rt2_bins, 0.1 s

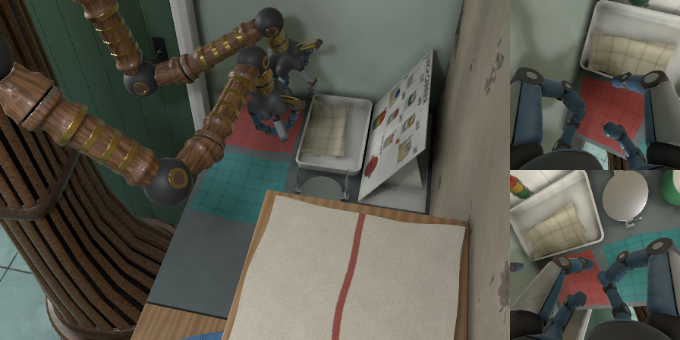R 609 167 966, 22 13 -97, -91 -31 -26, 17, tips 0 -17 177, 34 0 132, 0 20 179, -34 0 132. L 634 375 966, 23 23 -94, 81 -58 6, 76, tips 0 55 178, 34 0 132, 0 -41 178, -34 0 132. Base. Camera 760 -1027 2155, -13 65 -75, 99 13 -6

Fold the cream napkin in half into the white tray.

0 128 128 128 128 128 128 233 128 128 128 128 128 128 128 128 128 128 128 128 128 128 128 128 128 128 141 128 128 128 128 128 128 128 125 128 128 128 128 128 128 128
